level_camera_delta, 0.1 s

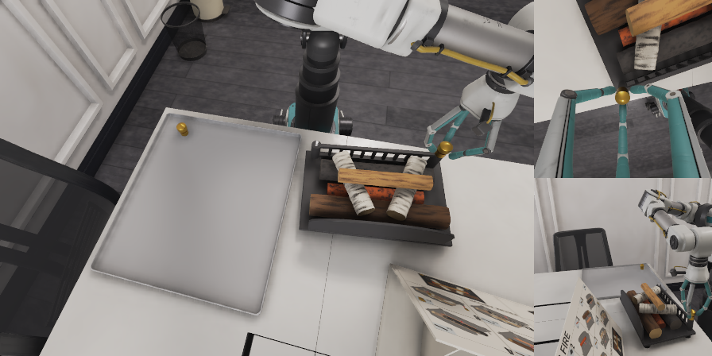R 371 586 367, 0 100 0, -52 -1 85, 33, tips 0 -23 199, 20 11 199, -20 11 200. Base. Camera 694, -6 89 46, 100 7 0

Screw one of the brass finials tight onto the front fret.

R500500500500426500499t500500500i500500500m501499500 B500500500
